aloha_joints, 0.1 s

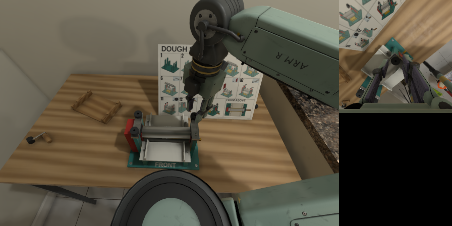R joints 89 112 -60 132 -53 96 97, 510 -69 999, 0 0 -100, -73 -68 0, 36. Torso joints 618. Base. Head 2 52. Camera 231 2 1340, 62 2 -79, 3 -100 0
[1.553, 1.956, -1.043, 2.296, -0.934, 1.671, 1.698, 0.30, 0.618, 0.000, 0.000, 0.000, 0.027, 0.907]

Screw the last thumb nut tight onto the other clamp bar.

[1.508, 1.894, -1.013, 2.286, -0.954, 1.743, 1.446, 0.30, 0.618, 0.000, 0.000, 0.000, 0.027, 0.907]
